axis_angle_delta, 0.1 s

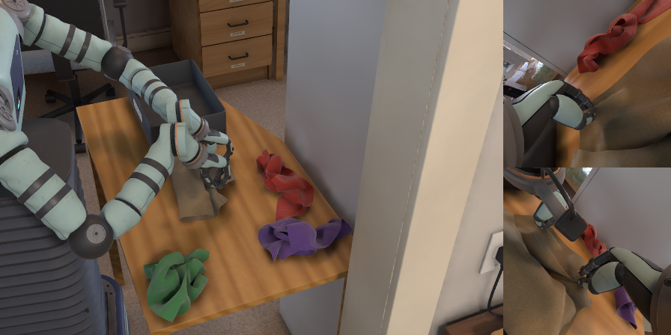R 523 -148 860, 0 0 -100, 97 22 0, 0, tips 13 36 103, 21 43 105, 4 44 104. L 557 2 811, 1 1 -100, -96 -28 -1, 3, tips 14 -36 100, 17 -49 103, 3 -54 103. Base. Camera 367 -1332 1877, 16 76 -63, 98 -20 0

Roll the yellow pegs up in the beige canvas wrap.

right position: 0.0 0.0 0.0; thumb: 0.2 1.5 -0.7; index: -0.4 -1.0 -0.5; middle: 0.0 -0.5 -0.2
left position: 0.0 0.0 0.0; gripper: 0.9; thumb: -0.1 0.6 0.3; index: 0.0 -0.3 0.2; middle: 0.0 0.0 0.1
